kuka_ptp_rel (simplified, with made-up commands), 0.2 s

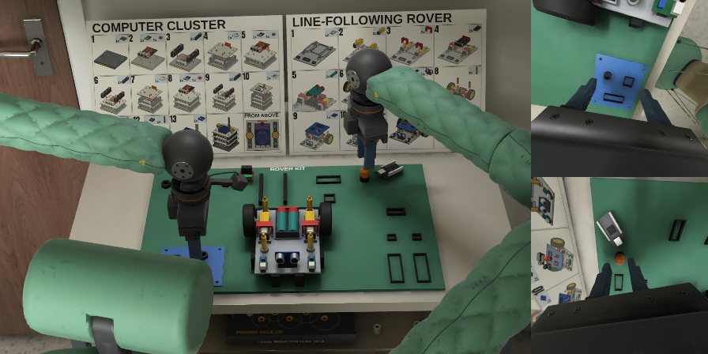R joints 106 40 -100 90 -79 89 -67, 861 -205 67, 0 0 -100, -90 -44 0, 30. L joints 117 39 -105 129 -72 79 7, 556 64 67, 0 0 -100, -98 -20 1, 78. Torso joints 467. Camera -556 -355 1190, 75 19 -64, 21 -98 -4

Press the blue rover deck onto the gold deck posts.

L: PTP_REL {A1 -0.60, A2 0.01, A3 -0.39, A4 0.12, A5 -0.85, A6 -0.37, A7 0.13}
